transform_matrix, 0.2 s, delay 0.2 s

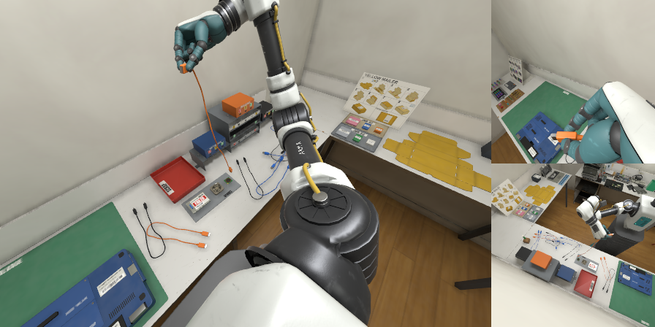R 421 -296 619, -34 75 -57, 92 40 -2, 0, tips 13 34 124, 16 53 126, 6 45 63, -10 42 56, -22 41 51. Base. Head -50 48. Camera 43 -67 748, 43 -51 -75, -77 -64 0
matrix: -0.213 0.916 -0.341 0.421 0.525 0.402 0.751 -0.296 0.824 -0.019 -0.566 0.619; gripper: 0.000; thumb: 0.013 0.034 0.124; index: 0.016 0.053 0.126; middle: 0.006 0.045 0.063; ring: -0.010 0.042 0.056; little: -0.022 0.041 0.051
base: 0.000 0.000 0.000
head: -0.871 0.838

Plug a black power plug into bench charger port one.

matrix: -0.213 0.898 -0.385 0.395 0.533 0.437 0.725 -0.243 0.819 -0.051 -0.571 0.611; thumb: 0.019 0.061 0.113; index: 0.021 0.027 0.112; middle: 0.006 0.044 0.063; ring: -0.011 0.042 0.057; little: -0.021 0.041 0.052
head: -0.868 0.839
